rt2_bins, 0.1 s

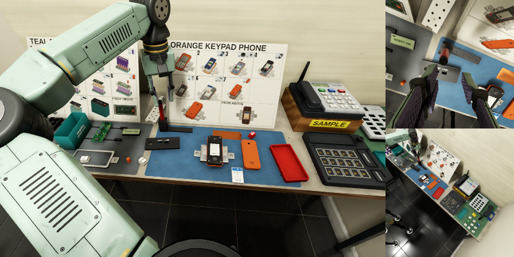R 723 132 965, -1 -1 -100, 36 -93 0, 36. Base. Head 4 45. Camera 237 5 1319, 70 5 -71, 6 -100 0

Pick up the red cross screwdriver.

0 131 131 122 128 128 128 178 128 128 128 128 128
